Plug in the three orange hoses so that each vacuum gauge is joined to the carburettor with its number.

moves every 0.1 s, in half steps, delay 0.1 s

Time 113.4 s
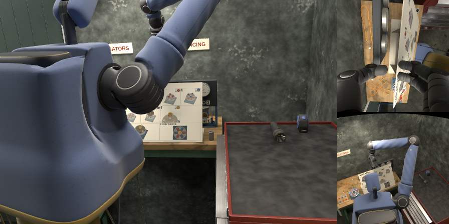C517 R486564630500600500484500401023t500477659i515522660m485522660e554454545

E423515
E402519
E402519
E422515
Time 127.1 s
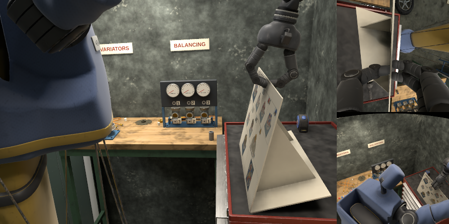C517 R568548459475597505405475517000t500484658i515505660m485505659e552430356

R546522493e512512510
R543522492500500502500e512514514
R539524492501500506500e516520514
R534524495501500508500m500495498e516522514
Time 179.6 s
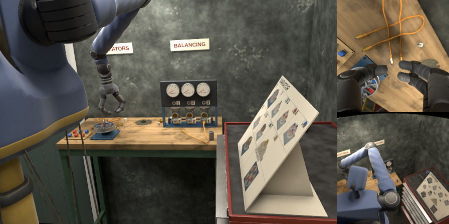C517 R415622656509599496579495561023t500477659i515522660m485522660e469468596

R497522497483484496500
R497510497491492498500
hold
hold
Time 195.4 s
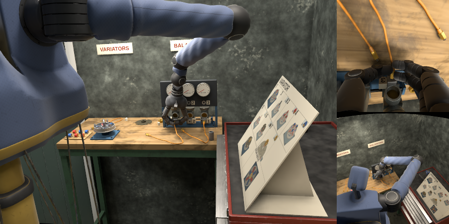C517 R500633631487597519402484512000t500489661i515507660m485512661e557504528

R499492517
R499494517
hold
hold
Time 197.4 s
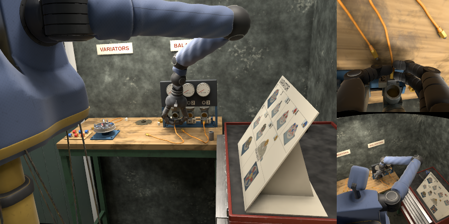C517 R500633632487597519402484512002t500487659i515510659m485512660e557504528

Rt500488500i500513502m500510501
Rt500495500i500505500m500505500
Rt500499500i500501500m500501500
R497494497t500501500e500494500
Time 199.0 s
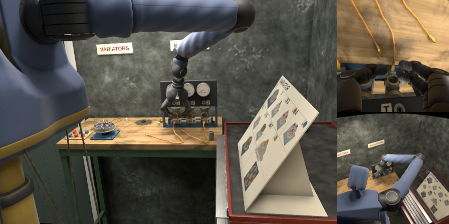C517 R503623628487597519401486506023t500476658i515522660m485522660e560497523

R519504484503474490500e503488497
R519504484503472490500
R517504483502470491500
R518506481501470490500
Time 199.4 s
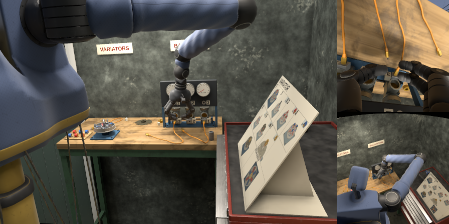C517 R507624625490598519401493485024t500476658i515522660m485523660e561494521

R520506483501472490500
R514504486501478493500
R509502489501484496500
R505498494500490497500
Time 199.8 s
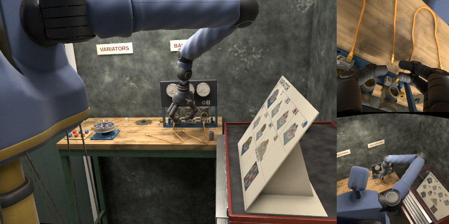C517 R512626622493598518406499466024t500476658i515522660m485523660e562493519

hold
hold
R496498499
hold
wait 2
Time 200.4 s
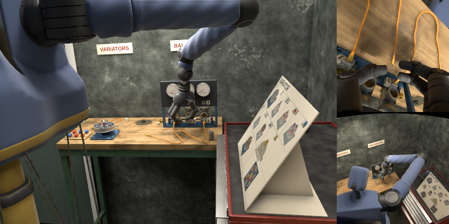C517 R512626621493598518407500464024t500476658i515522660m485523660e562492519

hold
R497496500
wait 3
R498516499498500499500e494508513
R498536496497500497500t500499500i500501500e490516521
R498546496494500498500
R500544494494500498500
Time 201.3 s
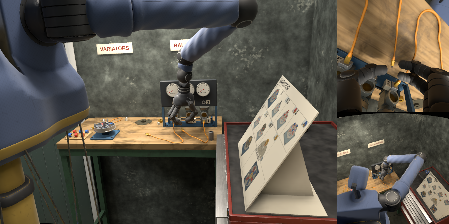C517 R512630621493598516407500464024t500476658i515522660m485523660e560493522

R498532496
R498524496
R497520497
R497518497
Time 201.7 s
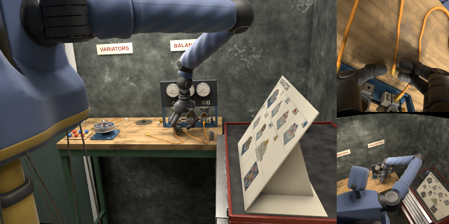C517 R513639620494599514407500464025t500476658i515523660m485523660e559498524

R497510500m500501501
hold
Ri500500502
R498502499t500504500i500498502m500496500
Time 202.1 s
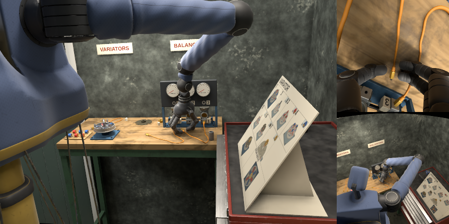C517 R512641620494599513407499464025t500476658i515523658m485523660e559500525

Rt500505500i500497502m500495500
Ri500497502m500495500
Rt500503500i500497502m500495500
Rt500503500i500497502m500495500
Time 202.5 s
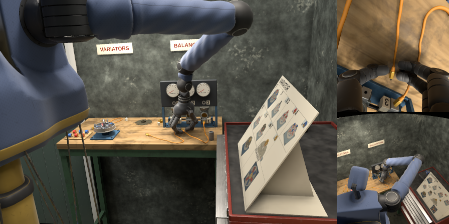C517 R512641620494599513407499464017t500480658i515520658m485519660e559500525

Rt500503500i500497502m500495500
Rt500503500i500497502m500495500
Rt500503500i500497502m500494500
Rt500504500i500497502m500494500
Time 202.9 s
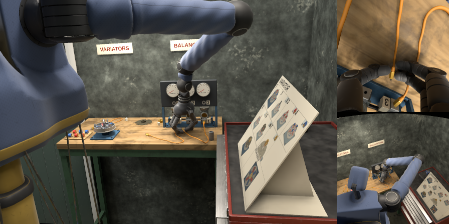C517 R512641620494599513407499463009t500484659i515516658m485514661e559500525

Rt500504500i500497502m500494499
Rt500499500i500497502m500499499
Ri500497502
Ri500496501
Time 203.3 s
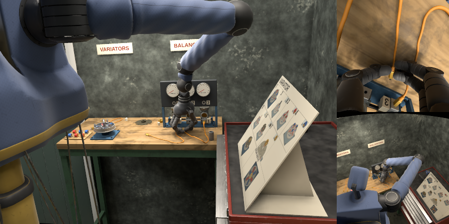C517 R512641620494599513407499463004t500485659i515512659m485511661e559500525

hold
Ri500497501
Ri500497501
hold
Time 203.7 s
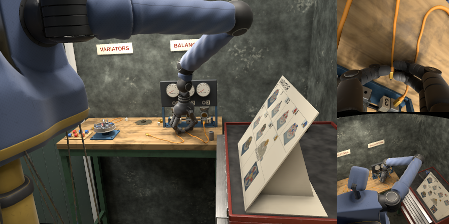C517 R512641620494599513407499463004t500484659i515509659m485512661e559500525

Ri500497501
Ri500497501
Ri500497501
Rt500501500i500502501
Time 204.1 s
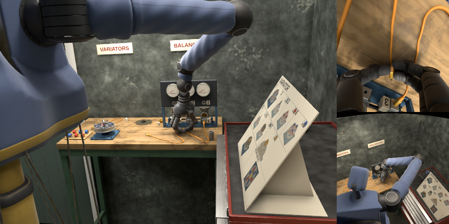C517 R512641620494599513407499463003t500484659i515507659m485512661e559500525

Rt500503499i500500501m500498499
Rt500504498i500499500m500497498
R500494500
R500486500
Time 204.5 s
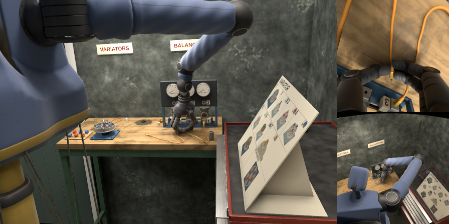C517 R512641620494599513407499463002t500485658i515507659m485511660e559500525

R498478499t500504498m500496498
R497472497
R497468497t500502499m500498499
R497470500e501480498
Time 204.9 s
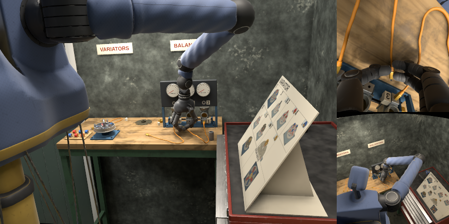C517 R513637620494599514407500464002t500485658i515508660m485511660e559498524

R497480500e498486506
Re499500502
hold
hold
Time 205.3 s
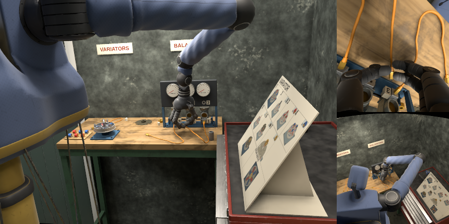C517 R513633620494599514407500464002t500485658i515508660m485511660e560495523

hold
hold
R490472497502506491500t500505497i500497498m500495498
R484448491506514484500t500509496i500494497m500493497
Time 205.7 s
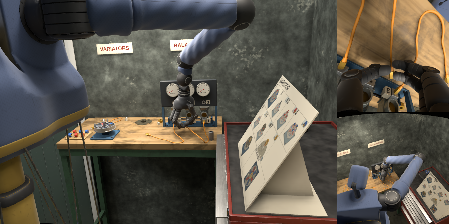C517 R513633620495599514407500464002t500485658i515508660m485511660e560495523

R481434489509520484500t500510495i500493496m500492496
R479428488507526485500m500491496e498466506
R478422489505530488500t500510494i500492496e491458516
R475420489503532490500t500511493m500490495e489458519
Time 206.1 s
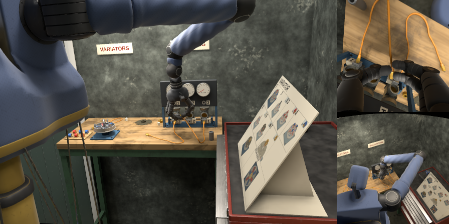C517 R509618618509598519403513481001t500486659i515507659m485511660e560488523

R468424489499532492500e480458533
R461432493496530489500t500512493i500491495m500489495e466454555
R457464511493528486500t500513492m500489494e444456589
R463496529493524484500i500491495m500488494e427462608
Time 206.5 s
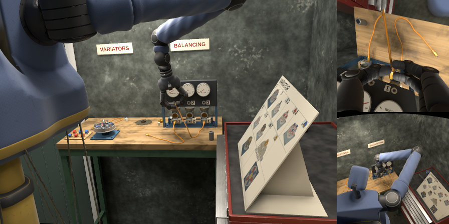C517 R503603616521596517402520504000t500486659i515506660m485510660e555478531

R478514536493514484500t500514491i500490494e436486592
R494516532495504488500e453500562
R501510514498500493500t500515491i500489494m500487494e478508529
R500500503500500497500t500515490m500487493
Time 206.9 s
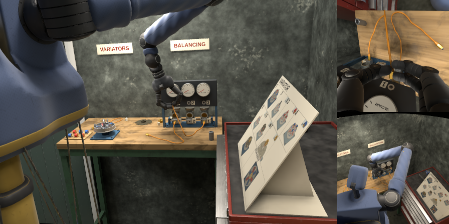C517 R499607623531594510405530512000t500486659i515506660m485510660e542473550

R498496499t500516489i500489493m500486492
Rt500517489i500488493m500485492
hold
hold
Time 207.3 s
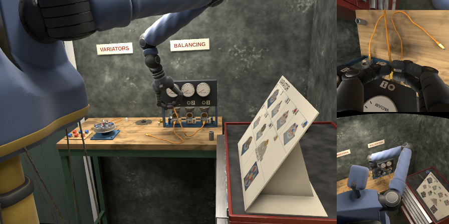C517 R500607623532594510406531512000t500486659i515505660m485510661e541473551

Rt500518488i500487492m500484491
R497496500
R498496512500500503500
R498496521499498507500
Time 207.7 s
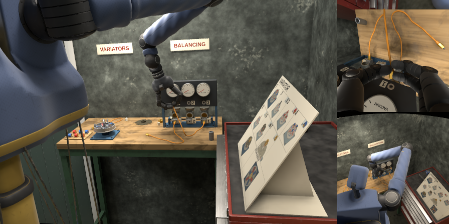C517 R500607624532594510405530512000t500486660i515505660m485510661e541473551

R498498524499498507500
R499498520500498506500
R498500514
R501500511
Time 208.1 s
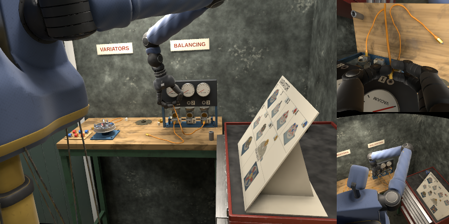C517 R500607629527596510404526510000t500486660i515505660m485510661e541474551

R498498512
R497496510
R498496509t500520486i500486491m500483490
R498496506t500522485i500485490m500481489
